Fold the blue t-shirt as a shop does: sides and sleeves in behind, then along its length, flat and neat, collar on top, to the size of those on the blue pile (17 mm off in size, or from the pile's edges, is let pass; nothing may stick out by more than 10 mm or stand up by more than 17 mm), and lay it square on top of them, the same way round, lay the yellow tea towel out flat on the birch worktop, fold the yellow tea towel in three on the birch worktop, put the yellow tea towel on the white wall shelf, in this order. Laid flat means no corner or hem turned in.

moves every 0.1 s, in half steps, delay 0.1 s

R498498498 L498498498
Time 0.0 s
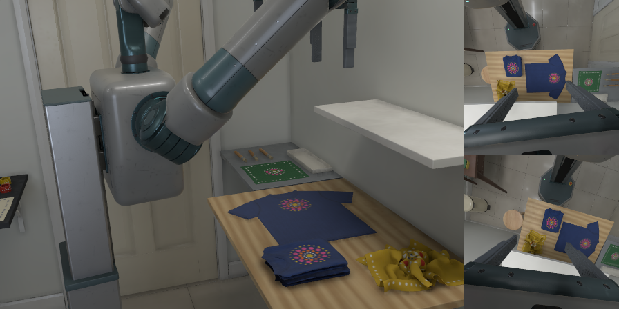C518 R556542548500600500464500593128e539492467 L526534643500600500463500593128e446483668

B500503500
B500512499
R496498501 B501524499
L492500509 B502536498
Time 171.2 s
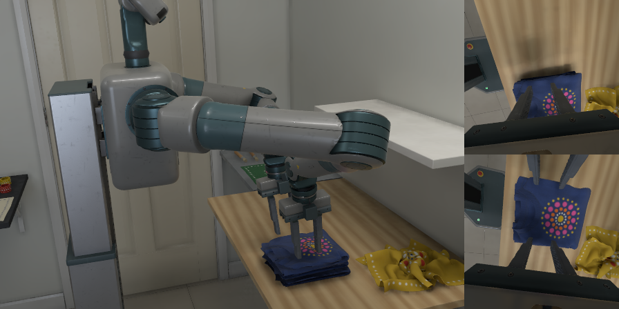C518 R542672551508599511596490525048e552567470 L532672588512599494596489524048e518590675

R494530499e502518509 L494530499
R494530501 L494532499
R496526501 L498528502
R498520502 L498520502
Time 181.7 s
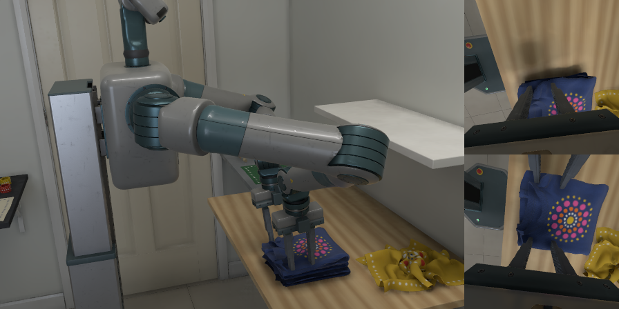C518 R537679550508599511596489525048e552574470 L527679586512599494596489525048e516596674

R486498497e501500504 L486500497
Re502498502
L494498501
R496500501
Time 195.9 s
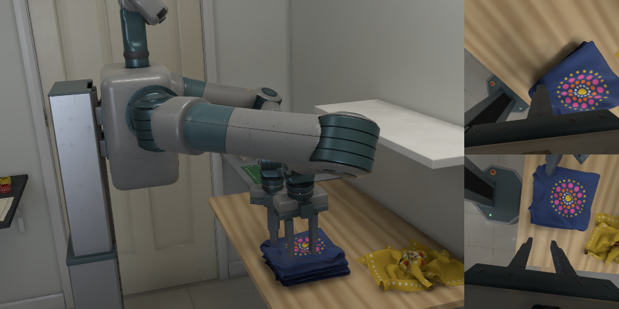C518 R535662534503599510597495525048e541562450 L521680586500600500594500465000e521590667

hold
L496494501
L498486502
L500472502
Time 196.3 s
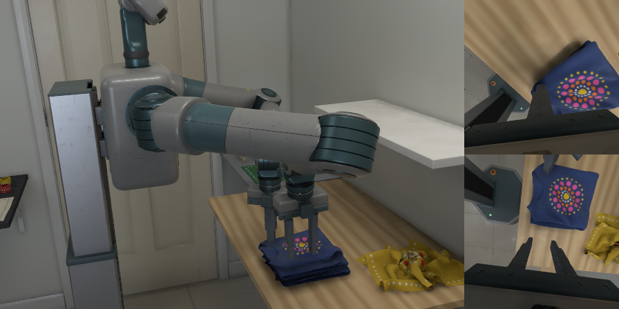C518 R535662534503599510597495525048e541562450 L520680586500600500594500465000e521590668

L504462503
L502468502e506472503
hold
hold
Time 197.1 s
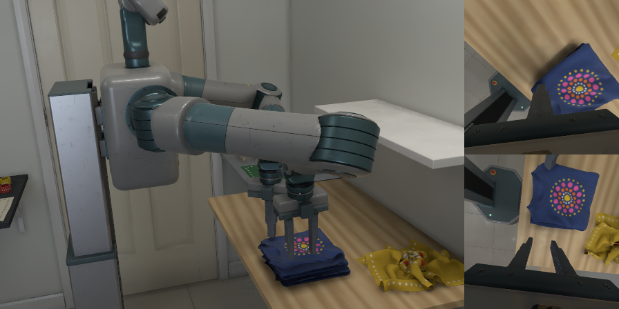C518 R535662534503599510597495525048e541562450 L520674586500600500594500465000e522585668

L545472510500484500500
L552470514500482500500
L556472515500480500500
L558478515500478498500
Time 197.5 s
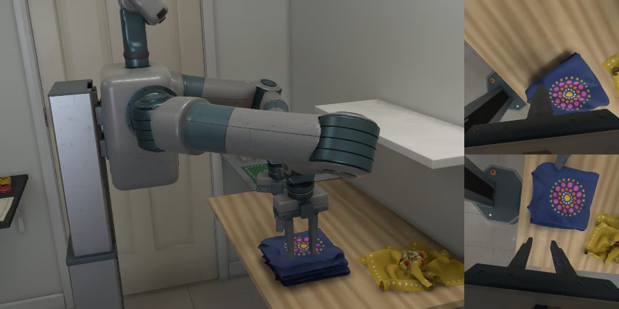C518 R535662534503599510597495525048e541562450 L528670588500600500596500473000e522582670

L561486513500476498500
L563492514498474498500
L563496514498472500500
L563500514500470500500
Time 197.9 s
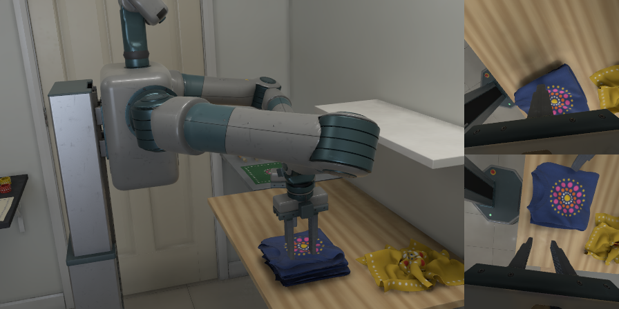C518 R535662534503599510597495525048e541562450 L538668590500600500599500487000e522581671

L561500511500470500500
L557502511500472498500
L553502510500472498500
L545504508500474498500
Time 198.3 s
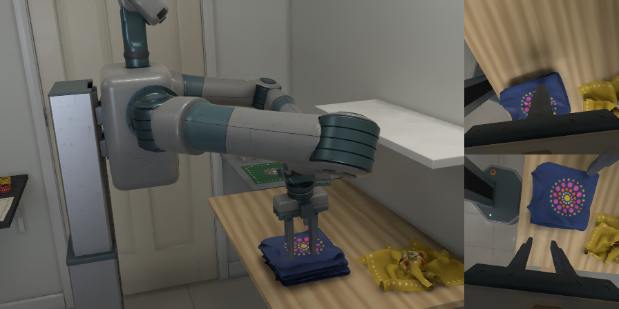C518 R535662534503599510597495525048e541562450 L549668592500600500600500504000e522581670

L537510507500476498500e504504489
L529518505500478500500
L522530504500480500500
L516538503500482500500
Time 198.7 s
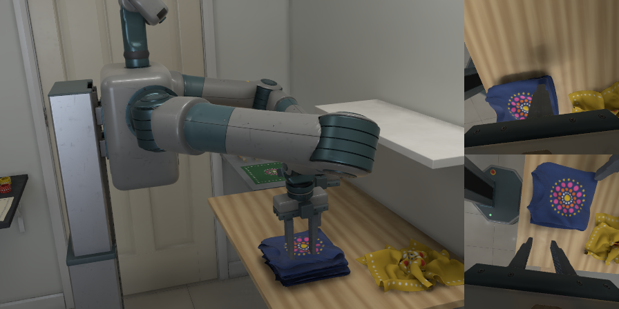C518 R535662534503599510597495525048e541562450 L556671592500600500598500518000e523582668

L509540504500488498500
L504534503
L500528502
L498522502
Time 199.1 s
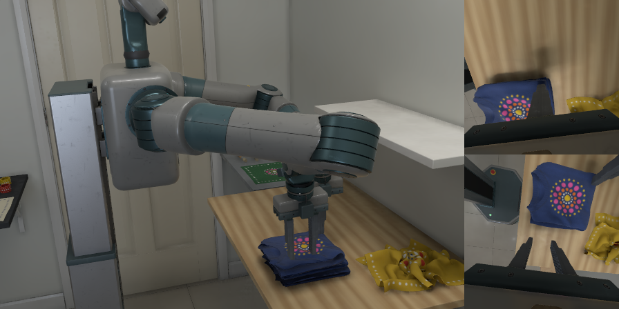C518 R535662534503599510597495525048e541562450 L557677593500600500597500525000e522586667

L498516502
L498512502
hold
hold
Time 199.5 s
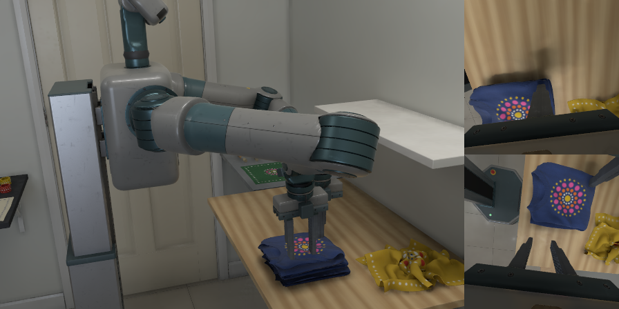C518 R535662534503599510597495525048e541562450 L557680593500600500597500525000e522588666

L498502502
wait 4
R498500512498500502493
R498502524498500502484
R498504534496500501500
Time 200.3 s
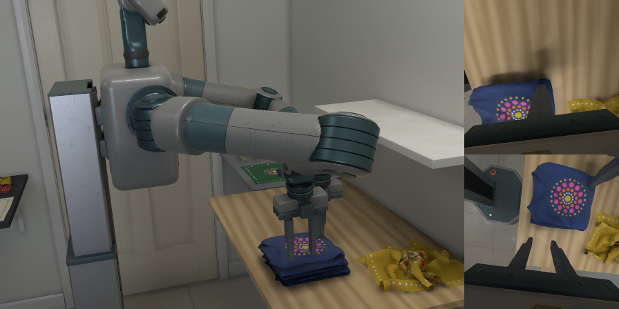C518 R535662534503599510597495525046e541562450 L557680593500600500597500525000e522589666

R497508540495500503489
R496510542493500503500
R494514544493500503489e538504570
R496516546493500503500
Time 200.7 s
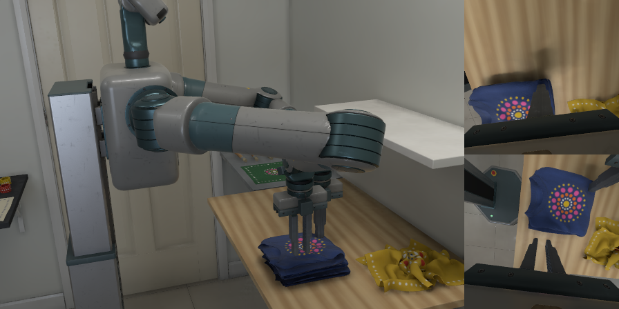C518 R535663540501600507597497525021e546563458 L557680593500600500597500525000e522589666

R496518546493500503500
R495522548
R496526546496500499490
R496532542496500499500
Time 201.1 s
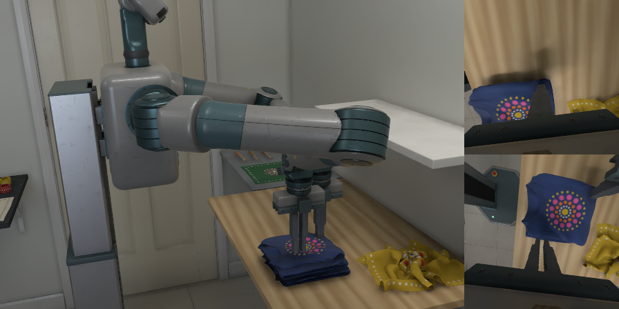C518 R535667548499600503597500525010e552565470 L557680593500600500597500525000e522588666

R497534536494500499500
R497534526
R497534518
R496534509e505520519
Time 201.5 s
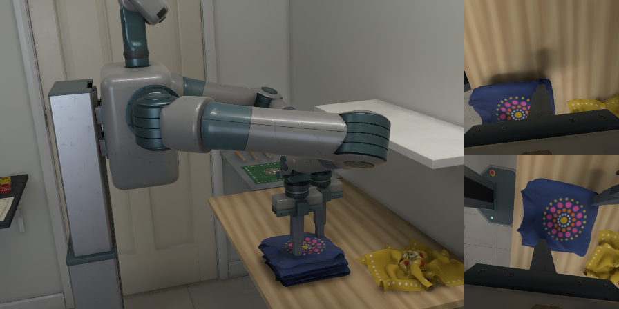C518 R535672554499600500597501525000e556570480 L557680593500600500597500525000e522588666

R495532503e502520513
R498524502
R498518502
R498510502
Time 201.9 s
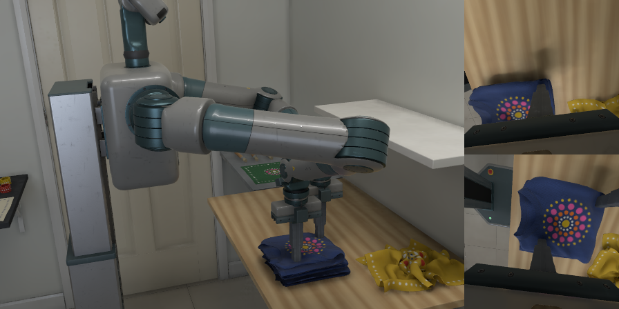C518 R534678555500600500597500525000e556573482 L557680593500600500597500525000e522589666

R498506500
R499502496
R499502494
R500500490
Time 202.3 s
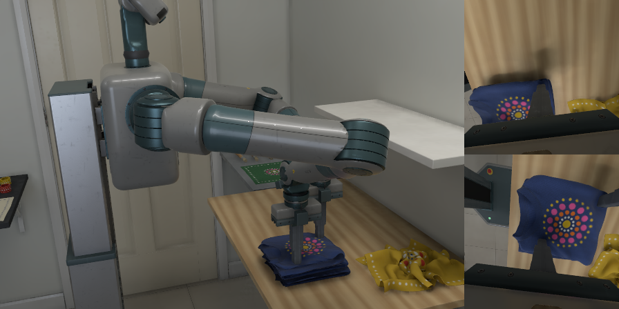C518 R535680555500600500597500525000e556574482 L557680593500600500597500525000e522589666

R502500490
R502500488
R502500490
R501500492
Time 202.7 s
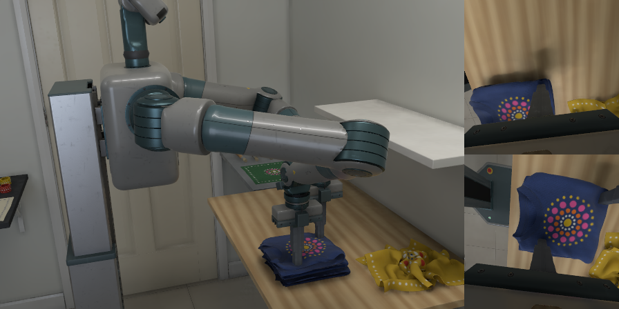C518 R535680553500600500597500525000e556574480 L557680593500600500597500525000e522589666

hold
hold
hold
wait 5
R498480500500500498500 L498484502500500498500
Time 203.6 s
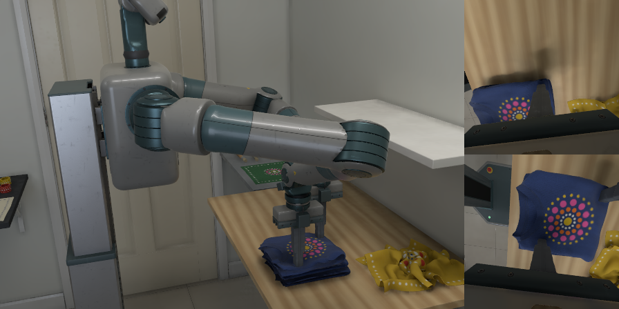C518 R535680552500600500597500525000e555574479 L557680593500600500597500525000e522589666

R498464500501502496510 L496466501501500494510
R501450494503508494508 L495454503502504490507
R503448486505514493507 L491452504504510489504
R513446472507522493500e480468441 L490454510504518489500
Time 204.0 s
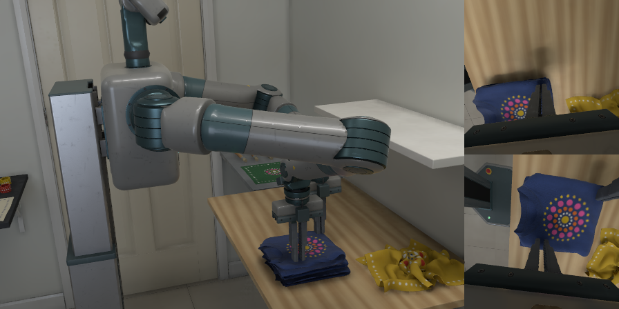C518 R536674552502600501597498523010e555572478 L557675593504600501597496524006e522586667

R520450459509528494510e471468425 L487456516506524489507
R530454447509532494500 L487460524506526487500
R533462443510534492504 L484464530506528487506
R535468445512534492500 L486470534508530487500
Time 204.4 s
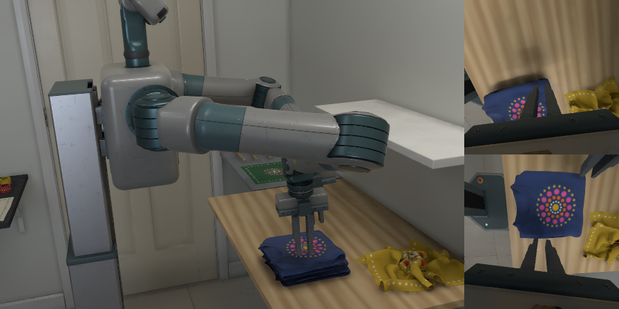C518 R540666544506600506600493507024e550566466 L556668596511599503599488510022e522580671

R533474451512534492504 L488474532508532487504e491468529
R534480458511534494500 L488478532510532490500e491470525
R536484462511534494503 L490480531510532492504e492472523
R535486466511534494500 L493484529509530494500e492476521
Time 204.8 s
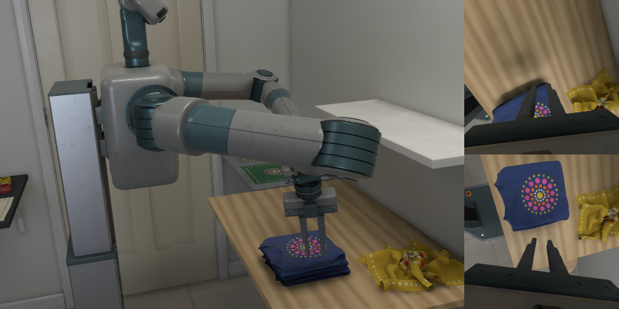C518 R545662536512599511599490486031e542565451 L554664601519598505598481491030e520575676

R534488470511532494503 L493486527509530494503e492478519
R531490473511530496500 L495488526507526493500e493478515
R531492477509526496500 L494490523507524493503e494482513
R526496482507524495500 L496494522507522495500e494486513
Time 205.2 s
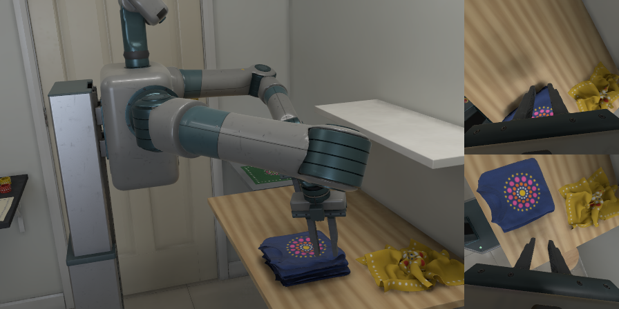C518 R552661531517597515594488468034e535566442 L553662605524597506594478474036e519571679

R523496488507520495500 L497496518505518497500e494492511
R514498492 L498498512504512499500e497496508
R507498497502506498503
hold
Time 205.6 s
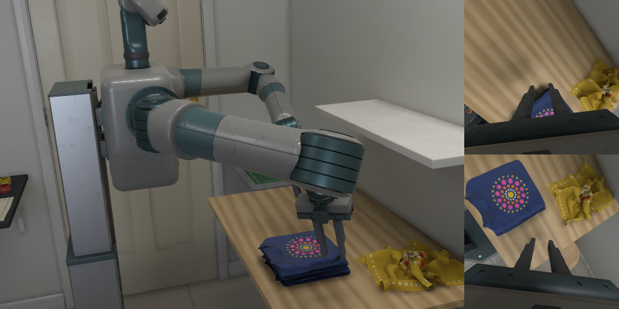C518 R555660528520597516590488458034e531567438 L553662608526596507591478465036e518569682

L498498502
hold
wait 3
R495502503498494502500 L492500501498494502500
R493506505495488503503 L484500501495490503503
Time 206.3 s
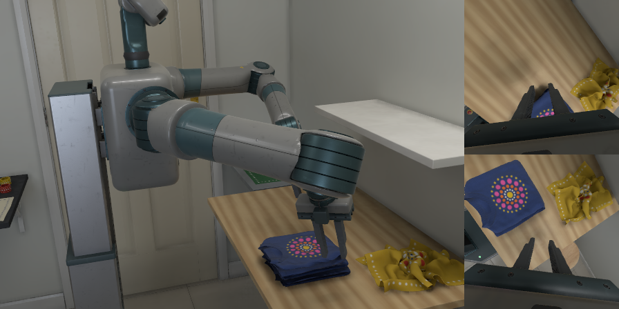C518 R555660528521596516590488457037e531567438 L553662608526596507591478464036e518569681

R490510508493484505500e520492522 L476502500495484505500
R488514510491480504503 L470506498495482507505
R488518512489476504500 L466510496494478509500
R485524514489472506503 L460514495492476511500
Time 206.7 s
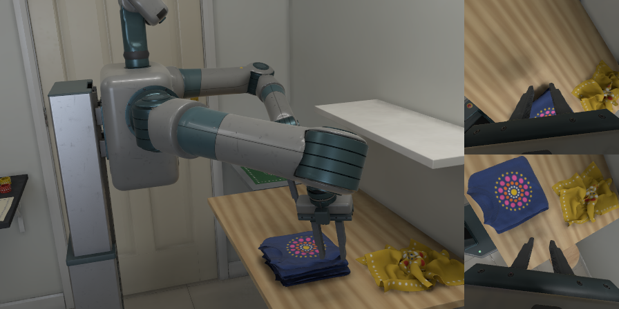C518 R554662529517597515593489465041e534566441 L550662608523597507594479472041e517570682

R485526516488470508500 L456518494492474511500
R482526519488470508503 L452522493492472511505
R482528521486468508500 L449528491492470513500
R482532521486466508500 L447530488492470513500
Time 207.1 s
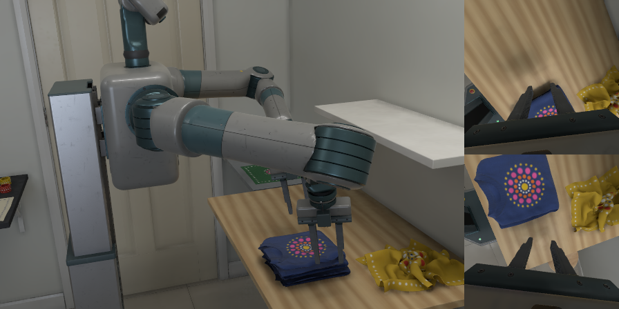C518 R552667532511599510598491482047e539566447 L543665607516598505598484486046e517574683

R484534521488466508500e538502558 L445532488492470513500
R484534521489466506500 L446532486492472513503
R483532523491468506500 L442536481492472511500
R483532523493470507503 L442538475494472511500
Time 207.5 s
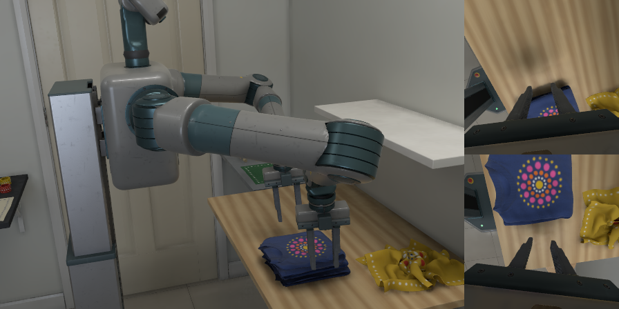C518 R550672535505600505600495502047e545567456 L535671604508600503600492504049e516580683

R485532526493472505500 L447542468496474509500
R487534524495474505500 L458542466496476509500
R487534524495480503500 L473540469497482506500
R489532524498486502500 L487536473497488504500
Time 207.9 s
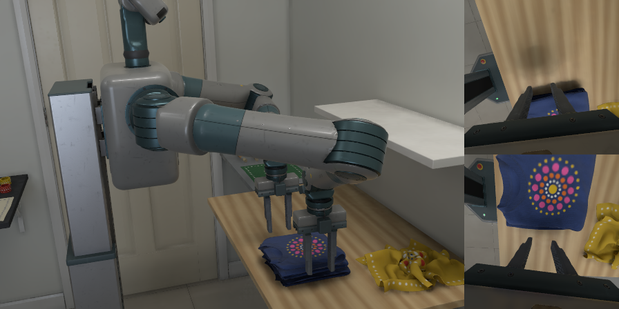C518 R548678539501600501598499519050e549570464 L526678600502600501598498520049e515589681

R489522524 L498524479
R492512521 L501512484
R495502517 L503502486
R493498515 L503500486500500500500
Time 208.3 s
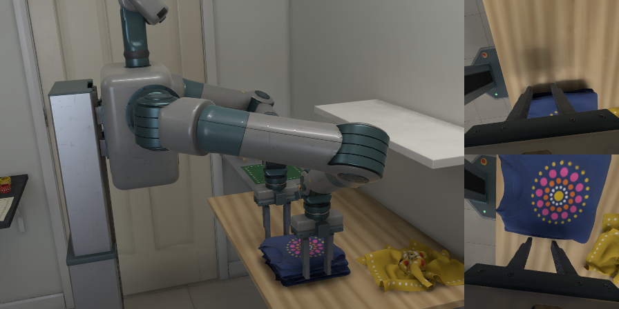C518 R547683543500600500597500525050e552573470 L525683596500600500597500525049e516594677

R494498513 L500498488
R494498511 L500498490
R496498509 L499498492
hold
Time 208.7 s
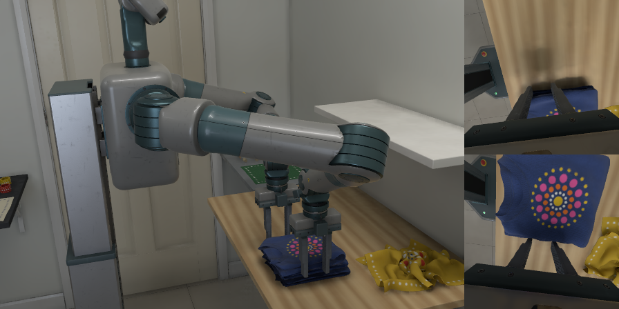C518 R546683545500600500597500525050e552573472 L526683594500600500597500525049e517594675

hold
hold
R498498498 L497498506
R499498492 L496498511
R503498484 L493498517
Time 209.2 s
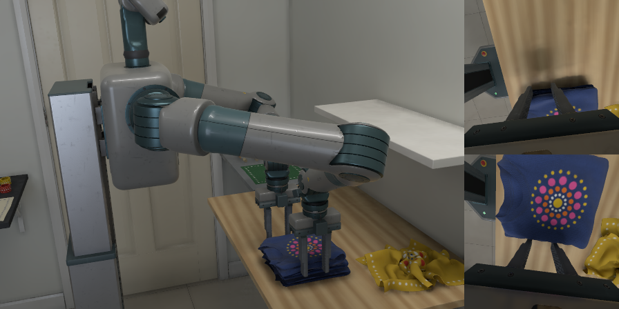C518 R546683546500600500597500525050e553574472 L526683593500600500597500525049e517594675

R504496478 L492496523
R505488472e492484478 L491488527
R505478471 L490478531e490478531
R506458469 L490458533e492464533
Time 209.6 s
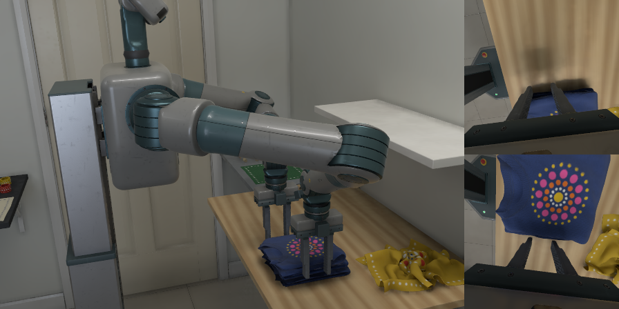C518 R547682542500600500597500525050e551573469 L525682596500600500597500525049e515593678

R505444471 L490446531
R502452478 L492454523
hold
hold
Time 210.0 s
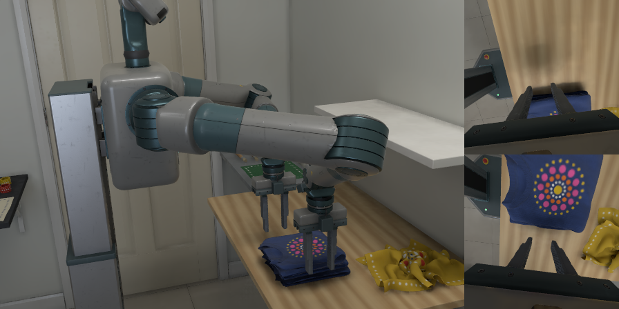C518 R548675537501600501597499525050e549567463 L524675601501600500597499525049e514587683

R500498500
hold
hold
hold
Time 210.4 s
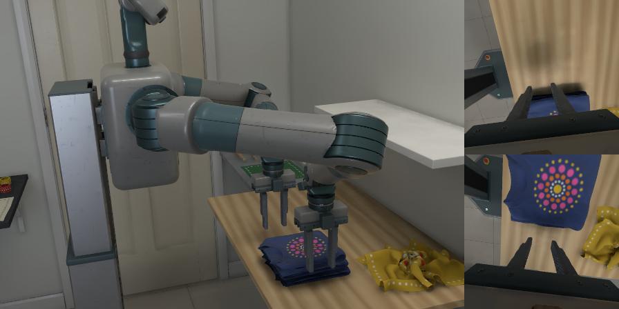C518 R548674537500600500597500525050e548566462 L524674602500600500597500525049e514587684

R496512509500500500494 L503514492500500500505
R496526520500500500486 L511528486500500500511
R497540526 L516540481
R499540528498500500493 L518540481
